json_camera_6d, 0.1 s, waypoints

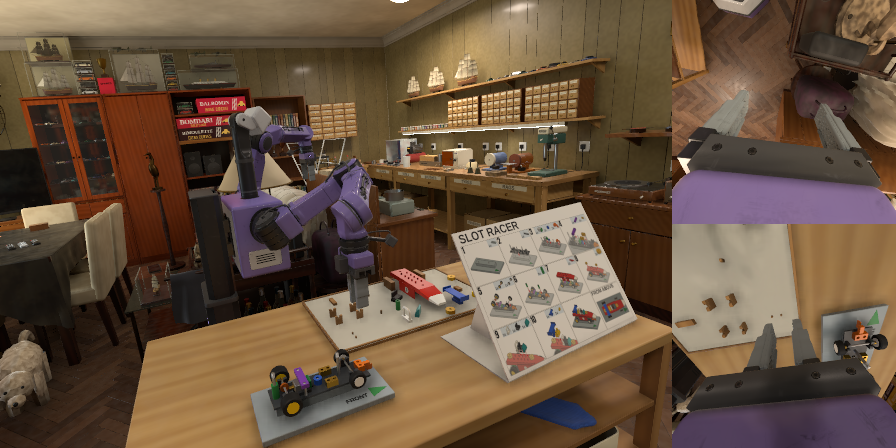R 54 177 856, 9 97 23, 37 18 -91, 25. L -136 -233 1830, 9 97 24, -39 -19 90, 94. Base. Camera 492, -9 -97 -24
{"right": {"position": [0.054, 0.177, 0.856], "rotation": [0.925, -0.172, 0.340, 0.369, 0.183, -0.911], "gripper": 0.025}, "left": {"position": [-0.136, -0.233, 1.830], "rotation": [-0.915, 0.178, -0.363, -0.394, -0.190, 0.899], "gripper": 0.094}, "base": [0.000, 0.000, 0.000]}

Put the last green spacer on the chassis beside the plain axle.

{"right": {"position": [0.110, 0.164, 0.925], "rotation": [0.924, -0.174, 0.341, 0.371, 0.191, -0.909], "gripper": 0.025}, "left": {"position": [-0.136, -0.233, 1.830], "rotation": [-0.915, 0.177, -0.363, -0.394, -0.188, 0.900], "gripper": 0.094}, "base": [0.001, 0.000, 0.001]}
